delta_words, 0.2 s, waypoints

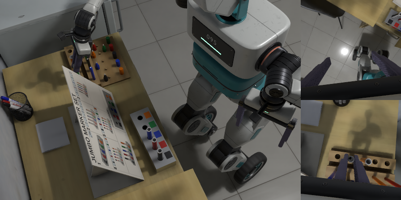R -391 1311 1030, -32 94 -12, -36 0 93, 17. L 269 1092 583, 0 100 0, -84 0 54, 128. Base. Camera 1398, -5 84 55, 100 6 0

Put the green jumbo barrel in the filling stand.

R up 11 tipaway 0 close 17 L left 1 tipaway 0 B500500500
